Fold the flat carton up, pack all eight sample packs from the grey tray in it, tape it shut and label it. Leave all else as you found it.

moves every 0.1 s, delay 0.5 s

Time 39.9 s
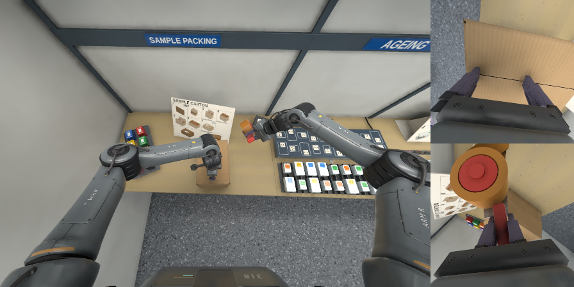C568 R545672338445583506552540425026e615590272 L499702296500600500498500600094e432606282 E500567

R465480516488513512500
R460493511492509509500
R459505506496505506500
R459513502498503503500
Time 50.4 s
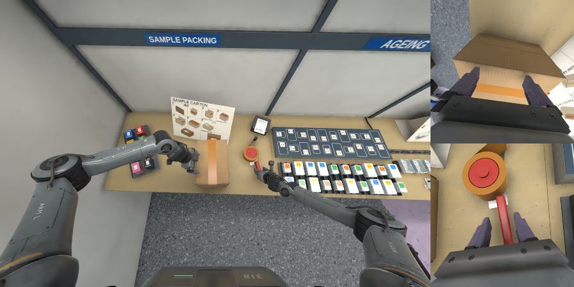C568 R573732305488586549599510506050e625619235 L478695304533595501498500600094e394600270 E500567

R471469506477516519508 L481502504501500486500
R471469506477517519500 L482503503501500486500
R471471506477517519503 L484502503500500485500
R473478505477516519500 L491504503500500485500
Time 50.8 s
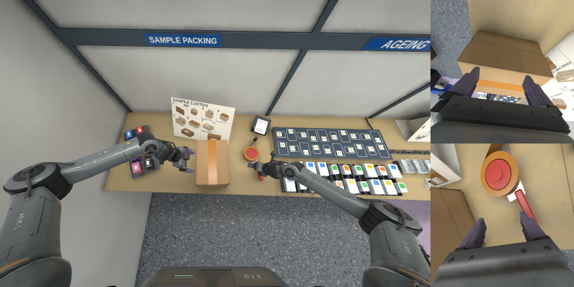C568 R562718307472593524591534475081e624616242 L469693306549587502497500600094e383599260 E500567

R475486503477516519500 L498507502501500486500
R478495501477516519500 L502508501501500486500
R480502499477516519500 L503508502500500486500
R480504499478516519500 L509510502500500486500
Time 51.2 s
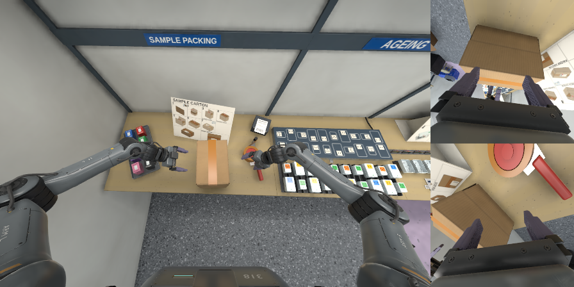C568 R549705310449586503568543441093e618617249 L461693307567574502497500600094e378600253 E500567

R481505500478517518500 L515512501500499485500
R482506500478517518500 L518513500500499485500
R484505500480515517500 L516512500501500487500
R490502501488509511500 L510507500501500492500
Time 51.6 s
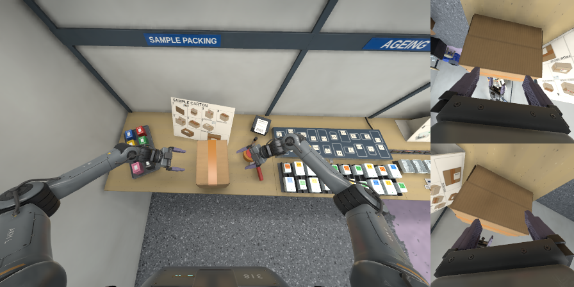C568 R539700311426566492539532414093e609622253 L460696308582558502497500600094e380606252 E500567

hold
hold
hold
R500503500e502502499 L500503500
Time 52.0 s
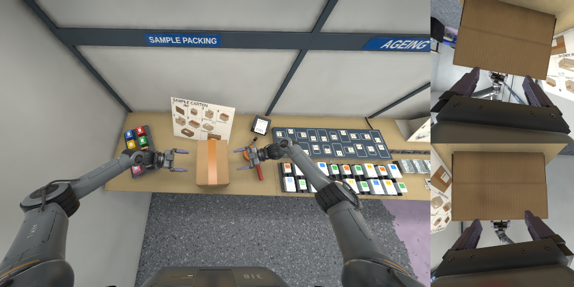C568 R530702311409540495509507401093e598628256 L466701309592538502497500600094e389616253 E500567

R500509500e502508499 L500509500e499506501
R501517500e500516500 L500517500e499514501
R501523500e498520502 L500522500e501521500
R500526500e495521504 L500526499e503524500
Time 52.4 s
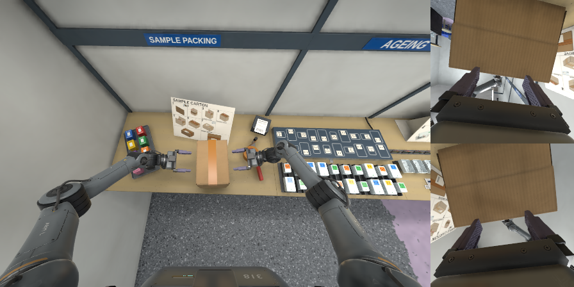C568 R529702311406534497503500400093e596628257 L468702309594534503497500600094e391617253 E500567

R499525500e496521503 L500525500e502523501
R499522500e500521500 L500522500e500521500
R500516500e505522496 L500516500e497518499
R501509499e506516494 L500509500e495512498
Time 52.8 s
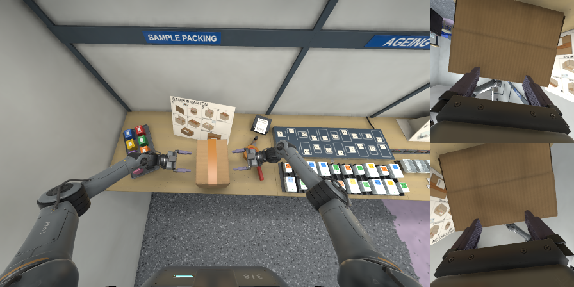C568 R529703311406534497503500400093e596629257 L468703309594534503497500600094e391618254 E500567

hold
R500499501
hold
hold
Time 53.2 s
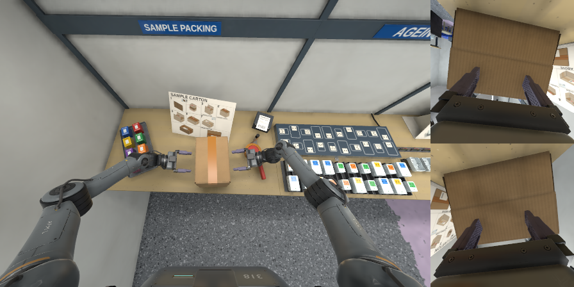C568 R528703311406534497503500400093e596629257 L468703309594534503497500600094e391618254 E500567

R494501500 L506500501
R489501500500501500500 L513500502
R488501500 L514500501
R491501499 L511500500
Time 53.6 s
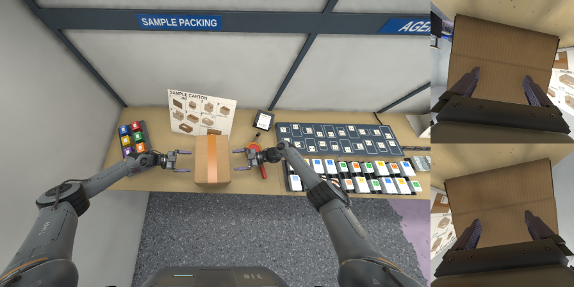C568 R529702311406534497503500400093e597628256 L468702309594534503497500600094e390617253 E500567

R491500500 L509500500
R491498500501500500500 L508497501501500500500
R493485501508499503500 L506485502509500498500
R494470502517499507500 L506470503518501494500
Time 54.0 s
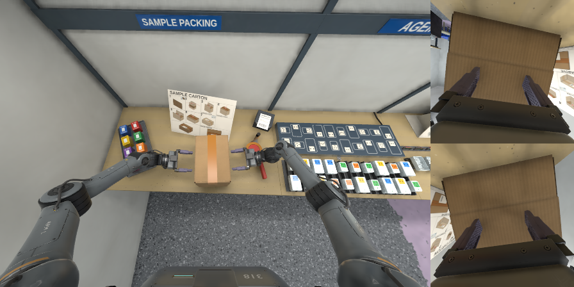C568 R525702311406534498503500400093e596629255 L471702309594534503497500600094e392618254 E500567

R494466503524499509500 L506466503524502492500
R494469504527498509500 L507468504528503493500
R494474505531497509500 L506473506531503493500
R494480506533496508500 L506480506533504493500
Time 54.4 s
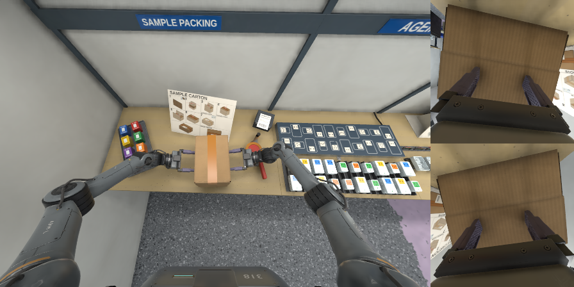C568 R523701311406534498503502400093e597630253 L474701310594534504497498600094e390617253 E500567

R494488504536495507500 L506488505536505494500
R494495505538494507500 L506494506538506495500
R494506504539493506500 L507504505540507496500
R494515504541493504500 L506513505542507497500
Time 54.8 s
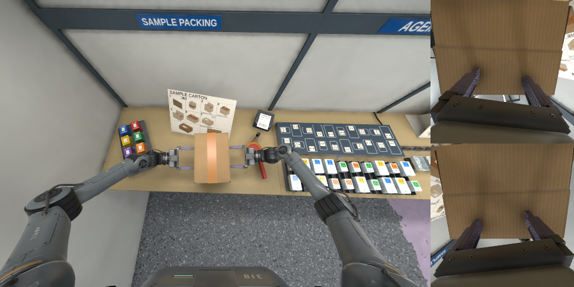C568 R522688313403521507502539408093e604631245 L474687312597522512498461592094e385615249 E500567

R494527503542493503500 L506526503542507498500
R495531501543493502500 L506530501542507500500
R496513501543493500500 L506513500543507501500
R497493500543493499500 L505494500543508502500
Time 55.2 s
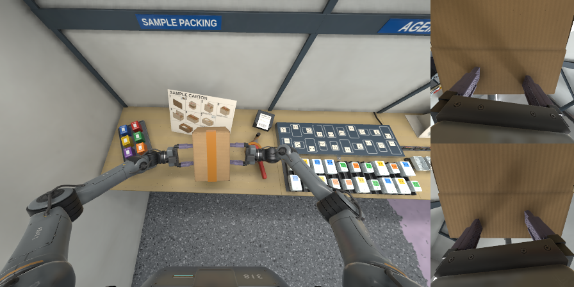C568 R522683315400506507501581442093e602628252 L474683314599507512499419558094e390618251 E500567

R497490500542493498500 L505491500542508504500
R496496498541493497500 L504497499541507505500
R495505496540493496500 L504505496539506506500
R496512495539494495500 L504512495538506507500
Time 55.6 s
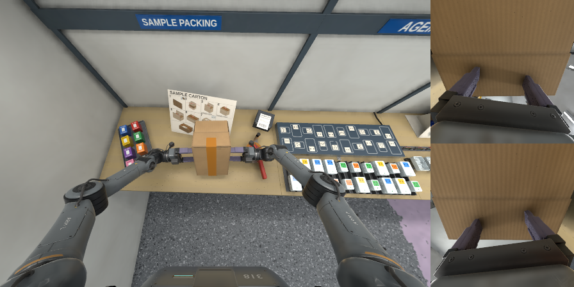C568 R521693316400500497500600502093e590625263 L475693315600500502500400498094e405625257 E500567

R496518495537495495500 L504519496537505507500
R497523495535496494500 L505523497535504508500
R496525495532497493500 L505525496532503508500
R496525495529497493500 L504526497529502508500
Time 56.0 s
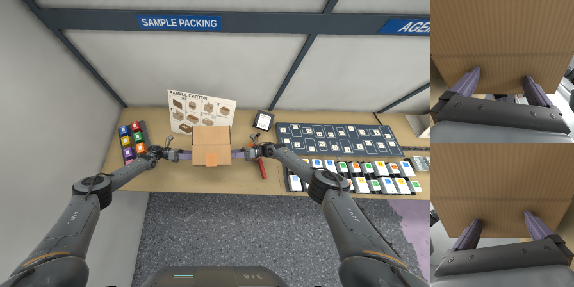C568 R522691316401507489499579561093e596620265 L474691315599507493501421439094e405621261 E500567

R496525495525498493500 L504526496525501509500
R495524495521499493500 L504524497521501508500e502497504
R495522497513500496500 L504521499513500505500e506506497
R496518498 L504519499e512516491
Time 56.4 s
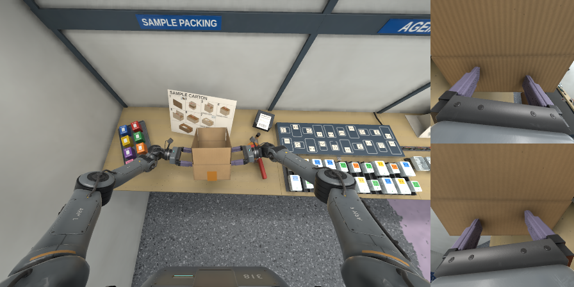C568 R522700314403522490499536593093e598619264 L474699313597522493502464407094e407620264 E500567

R502512498 L498513499e508513492
R510505499 L490505499
R519501502500500499500 L481501501
R521500501 L480500500
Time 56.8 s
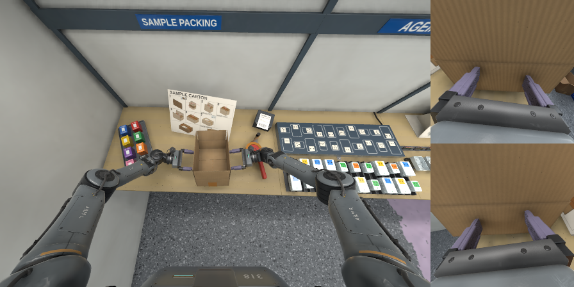C568 R523710313406533498498502600093e598621263 L474710312594534501502499400094e409621264 E500567

R513500500 L487501499
hold
R501500500
hold
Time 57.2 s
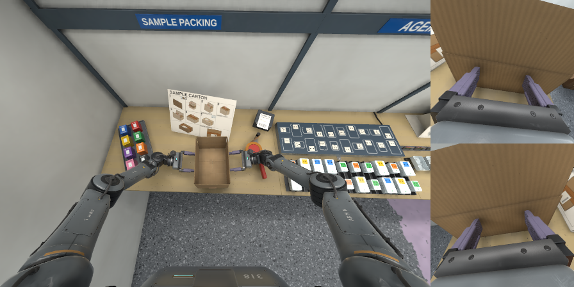C568 R526714312406534498498500600093e596623262 L471714311594534502502500400094e410625261 E500567

hold
hold
R504496498488507497492 L496493500491495505496
R510492495476514494483 L490488498482489509493
